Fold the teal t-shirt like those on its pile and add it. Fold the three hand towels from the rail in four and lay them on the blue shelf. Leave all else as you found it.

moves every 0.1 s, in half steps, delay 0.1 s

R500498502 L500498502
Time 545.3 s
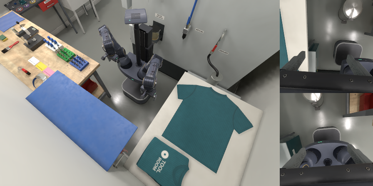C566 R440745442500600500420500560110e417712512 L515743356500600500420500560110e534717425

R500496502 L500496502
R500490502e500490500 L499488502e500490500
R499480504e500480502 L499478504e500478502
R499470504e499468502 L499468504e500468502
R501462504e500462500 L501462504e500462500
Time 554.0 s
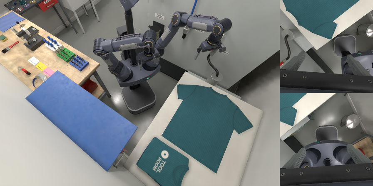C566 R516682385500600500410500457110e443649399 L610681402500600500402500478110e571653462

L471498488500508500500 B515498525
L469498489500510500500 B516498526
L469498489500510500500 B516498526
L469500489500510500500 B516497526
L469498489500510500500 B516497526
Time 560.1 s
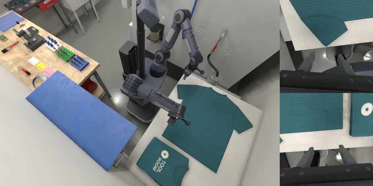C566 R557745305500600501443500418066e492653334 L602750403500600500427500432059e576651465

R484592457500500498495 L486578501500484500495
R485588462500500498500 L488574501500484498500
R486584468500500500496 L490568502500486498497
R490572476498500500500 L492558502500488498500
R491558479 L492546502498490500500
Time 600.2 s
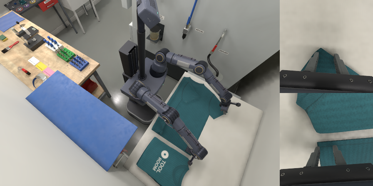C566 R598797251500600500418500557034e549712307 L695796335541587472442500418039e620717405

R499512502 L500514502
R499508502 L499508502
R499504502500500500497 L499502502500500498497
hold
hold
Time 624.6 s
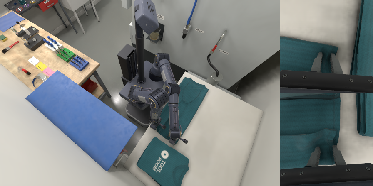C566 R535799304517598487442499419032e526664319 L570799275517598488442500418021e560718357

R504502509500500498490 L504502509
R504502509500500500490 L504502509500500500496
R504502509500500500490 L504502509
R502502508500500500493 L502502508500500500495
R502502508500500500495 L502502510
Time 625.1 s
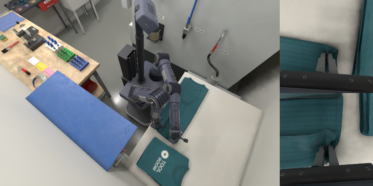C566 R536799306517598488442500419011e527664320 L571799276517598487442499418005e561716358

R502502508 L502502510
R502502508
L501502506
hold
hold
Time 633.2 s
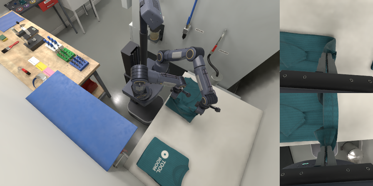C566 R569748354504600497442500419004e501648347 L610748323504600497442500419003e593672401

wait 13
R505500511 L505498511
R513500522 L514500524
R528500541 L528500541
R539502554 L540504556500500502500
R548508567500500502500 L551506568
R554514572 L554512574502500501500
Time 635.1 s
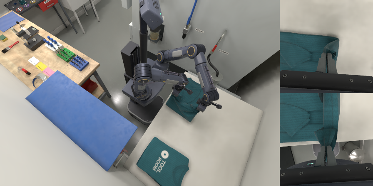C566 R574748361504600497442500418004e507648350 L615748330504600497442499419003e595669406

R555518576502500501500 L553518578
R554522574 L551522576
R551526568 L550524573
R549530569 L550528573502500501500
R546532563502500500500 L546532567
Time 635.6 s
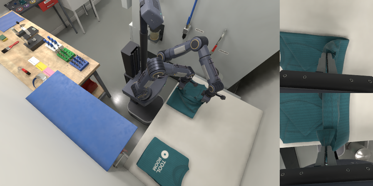C566 R588754379502600498442499419004e525651361 L629753349503600497442500419003e601666419

R545534559 L541534562
R542536556502500501500 L541536560500498502500
R539538553 L538538559
R537544551 L536546555502500501500
R534552548502500500500 L532550550
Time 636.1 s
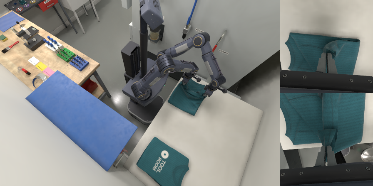C566 R600763394501600499442499419004e540658371 L640763366501600498442499418003e606667427

R530562542 L527562547
R529572538502498501500 L527572545500500502500
R527574537 L524574542
R524568533 L521568538
R517560529 L516560533
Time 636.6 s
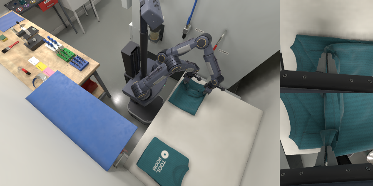C566 R609779405500600500443500418004e554670380 L648779378499600500442499419003e613673429

R513548522 L512548526
R509532514 L508534517
R506518509 L504520509
R501508506 L499508504
hold
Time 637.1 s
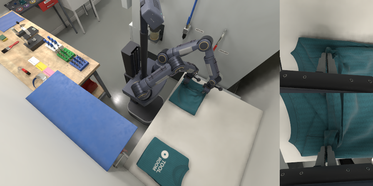C566 R613791411500600500443500418004e561679386 L652791384500600500442499419003e618678429

L498498500
hold
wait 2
R497498497 L495498497
hold
R497500497 L495498497
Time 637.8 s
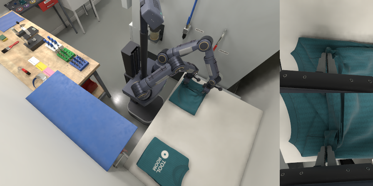C566 R613791411500600500443500418004e561679386 L652791384500600499442499419003e618678429

hold
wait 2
R499498502 L500498502
R501498506 L503498505e506506507
R505500511 L508498508e509506510
R508500517 L511500512
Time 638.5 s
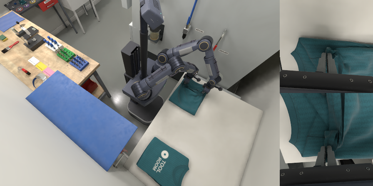C566 R613792411500600500443500418004e561679386 L652791384500600500442499419003e618678429

R510500518 L511500514
R510500516 L511500514
R507500513 L509498510
R504498509500502500514 L506498507502500500515
hold
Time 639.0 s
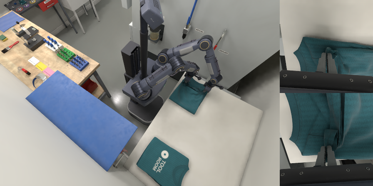C566 R616792415500600500443500418004e562682388 L656792387500600500442499419003e620679432

R498496500500500500532 L500496500500500500533
L498496500
hold
hold
R498498499500500498516 L498498499500500500517
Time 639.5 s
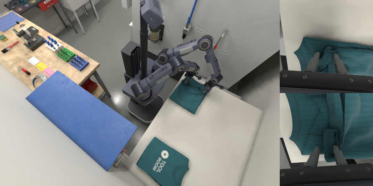C566 R616792416500600500442500418036e562682389 L656791388500600500442499419036e620679432

hold
hold
L496498501
R498498499500500500516 L496498501500500498515
L496498499
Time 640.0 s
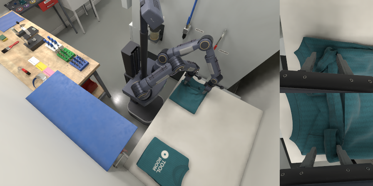C566 R616792416500600500442500418059e562682389 L656791388499600500442499419060e620679432

R496500499500500500518 L497498497500500500517
L497500497
R495502497 L498502499
R498506499 L496506499
R498510499 L496510501
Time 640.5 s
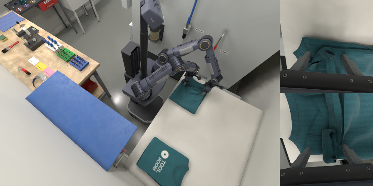C566 R616792415500600500442500418084e562682389 L656792387500600500442499419084e620679432

R498514500 L498514500
R498516500 L500514502
R499516502 L500514502
R499512502502500500497 L499512502502500500497
R501506504 L499506502
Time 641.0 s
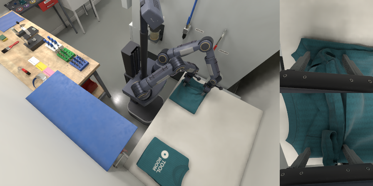C566 R616796416500600500442500418084e564685390 L656796388500600500442499419084e621681431

R503502505500500500493 L501502504
R505500511 L507498511
R508498515500500500495 L510498516500500498491
R510498518 L510498516
R512498518500500500495 L510500516500500500495
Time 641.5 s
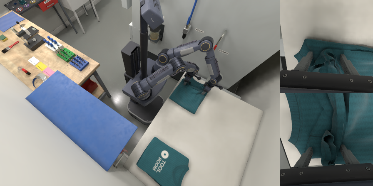C566 R618797418500600500442500418073e565687391 L658797390500600500442500419072e622682431

R510500518 L512498516
R510500518500500500494 L512498518500500500493
R511498520 L510498516
R511498520500500498490 L510500516500500500494
R511500520501500498490 L512498516
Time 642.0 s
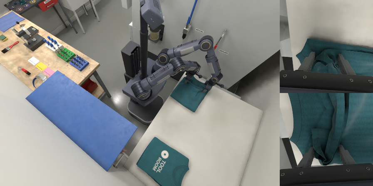C566 R621797423499600500442499418055e566690393 L661797394500600500442500419054e623682434

R510500518500500500496 L512498518500500500493
R510500518500500500500 L512498516
R513498520500500500490 L510500518500500500493
R510498518 L510498516
R510500518502500500490 L512498516500500498495
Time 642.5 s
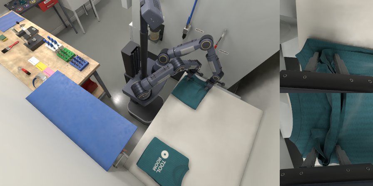C566 R625797428499600500442499418042e567695396 L665797399499600500442500419040e624683437

R510500518501500498492 L512498516
R510500516 L510498516500500500497
R507498513 L507498513
R504496509500500500500 L504498507500500500504
R501488506 L501488506
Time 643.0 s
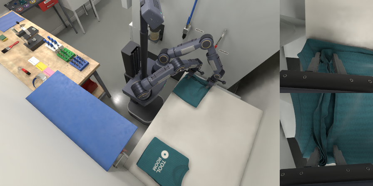C566 R628797432500600500442500418034e568699399 L668797403499600500442499419032e625684440

R501478506500500500507 L501476504502500500508
R501466504 L501466504
R498460500500500500510 L498460500500500498512
R495456497 L495456497
R492456494500500500504 L492456494500500500504
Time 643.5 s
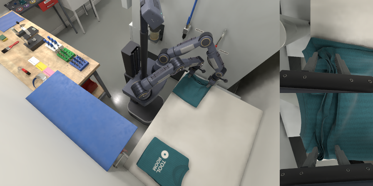C566 R629790433500600500442500418044e567697399 L669790404500600500442500419044e623681441

R489456488 L489456488
R486458485 L486458485
R486464485 L486464485
R489474488 L489474488
R492488494 L492486494
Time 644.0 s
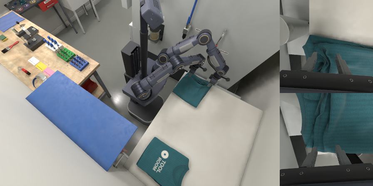C566 R626780430500600500442500418048e564689396 L666780401500600500442500419048e618675442

R497496497500500500503
R498498499
hold
hold
hold
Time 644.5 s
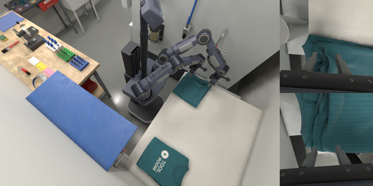C566 R626779430500600500442500418050e563688395 L666779400500600500442500419048e618674442

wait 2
R493498496500502500500 L498498499500502500500
R489498488500506500500 L496498499500506500500
R480498478500512498500 L494498499500512500500
R474500467500518498500 L492500500500516500500
R468500460500522500500 L489500498500520500500
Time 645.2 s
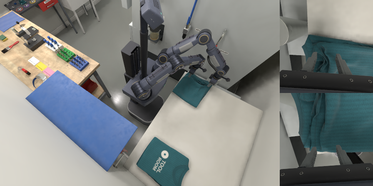C566 R624779427500600500439500421051e562685394 L666779400500600500439500421048e618674442

R467502454500526500503 L487502497500524500500
R464504453500526500500 L485502497500526498500
R464504453500528500504 L484504500500526498500
R467504454500528500500 L484504500500526500500
R467506454500528500505 L483506498500526500500
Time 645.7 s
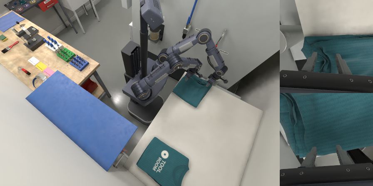C566 R616780416500600500423500436051e558677390 L663780400500600500424500435048e618674443

R467508456500528500500 L483508498500526500500
R467508456500528500506 L482508500500524500500
R469510456500526500500 L480508501500524500500
R468514452500526500500 L479508499500526500500
R470518451500528500500 L479510499500526500500
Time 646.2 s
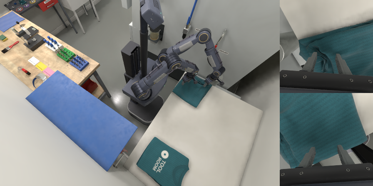C566 R609783405500600500410500457058e554671386 L659783400500600500411500454048e618674445

R471524455500528500500 L479512499500526500500e506506509
R477526464500526500500 L477514499500526500500
R481528474500524500503 L475518500500526500500
R488532482498518500500 L473520500500524500500
R493536489500510500500 L473520500500524500500
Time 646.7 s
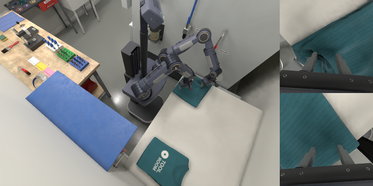C566 R603789395500600500402500480058e553670384 L654786400500600500403500476048e619675446

R497536497500502500500 L478516501500520500500
R497534497500500500503 L480514501500516500500
R498526499 L484510500500512498500
R498516499500500500497 L490506500500508498500
L494504501
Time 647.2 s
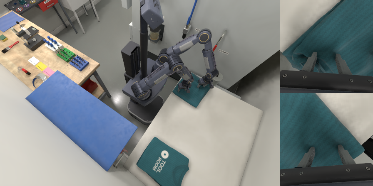C566 R602798393500600500401500484061e558675385 L649791400500600500400500493048e619676446

L499508504
R496502499 L502514510
L505518513
L506518519
R498502500500500500503 L509516521
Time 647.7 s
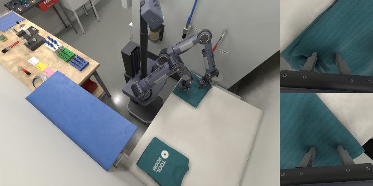C566 R602799393500600500401500484058e558676385 L649794401500600500400500495048e621677446

L512512524
L514510525
L517506527
R496502499500500498497 L517504527
L517502527
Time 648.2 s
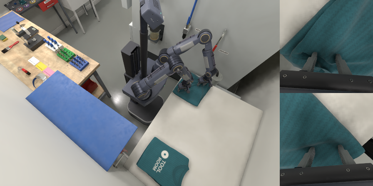C566 R603799393500600500401500484061e558676385 L653798407500600500400500495048e622680449

R496502499500500500500 L519500526
L519500526
L519500526
L519500528
L519500528
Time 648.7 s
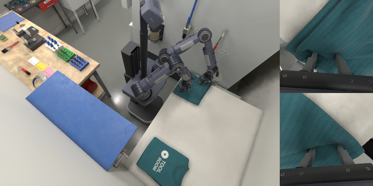C566 R603799393500600500401500484058e558676385 L658798414500600499400500495048e623681453

R496502499500500500503 L519500526
L518500525
L518500525
L516500523
R496502499500500500497 L516498523
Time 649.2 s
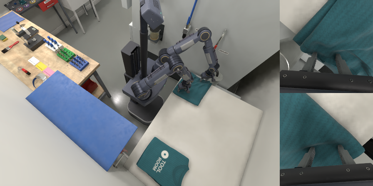C566 R603799393500600500401500484060e558676385 L663798421500600500400500494048e624682457

L513498522
L510498516
R496502499500500500509 L507496511500500500503
L503486505
L500476502500500500504
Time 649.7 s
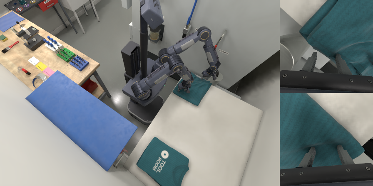C566 R603799393500600500401500484058e558676385 L667798426500600500400500494048e624683460

L500466498
L499460494500498500500
L498458490500496500500
L494462483502494500503
L488466474502492500500
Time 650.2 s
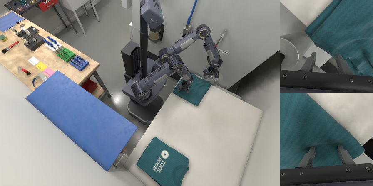C566 R603799393500600500401500484059e558676385 L667791425500600500400500493052e621679461

L482468467500492500500
L478472460500492500500
L477476456500492500500
L478484460500494500500
L481488470500496500503
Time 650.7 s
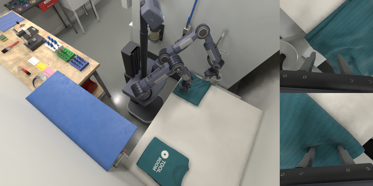C566 R603799393500600500401500484059e558676385 L663783417500600500401500486055e618675457

L488494484500498500500
hold
hold
hold
hold
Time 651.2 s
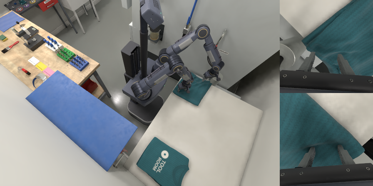C566 R603799393500600500401500484059e558676385 L661782413500600500401500484058e617674455

hold
L494504491
L490510482
L485520473
L485526471
L483532473e519522483
L484534477
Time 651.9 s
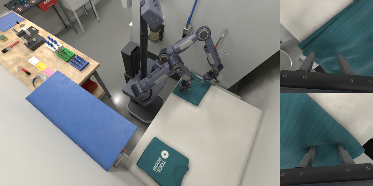C566 R603799393500600500401500484059e558676385 L659786408500600500401500484058e619676451

L488536484
L491536490
L495534495
L495530497
L495522497
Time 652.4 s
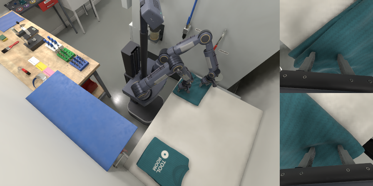C566 R603799393500600500401500484059e558676385 L657795404500600500401500484058e623681448

R496504499 L498514499
hold
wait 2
L498504499
R497502497 L497504497
R498502492 L496504493
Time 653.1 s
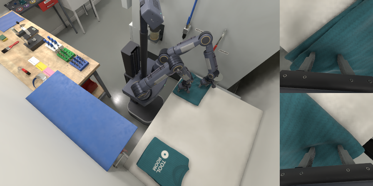C566 R603799393500600500401500484059e558676385 L657798404500600500401500484058e624683446

R497504488 L498504490
R498504484 L499504486
R498502482 L498504484
R497502478500498498500 L498504482500498500500
R498504474 L497504480500496500500
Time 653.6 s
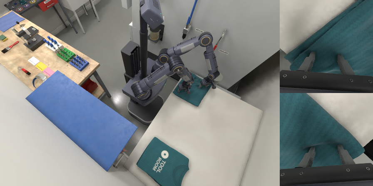C566 R603799391500600500401500484059e559676383 L657798402500600500401500484058e625683445

R497504470500496500500 L497504478
R499502467498496500500 L497504478500496498500
R498502466498494500500 L497504478500494498500
R498502466500494500500 L495504479500492500500
R498504464500494500500 L495504479500492500500
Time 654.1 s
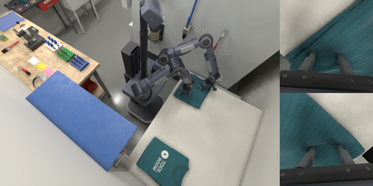C566 R603799384500600500402500480059e559675378 L657798397500600500402500481058e625684441

R497504462500492500500 L493504477500492500500
R497502462498492500500 L493504477498492500500
R495502462500492500500 L491504479500492500500
R495504460500490498500 L491504479500492498500
R494504458500490498500 L491504478500490498500
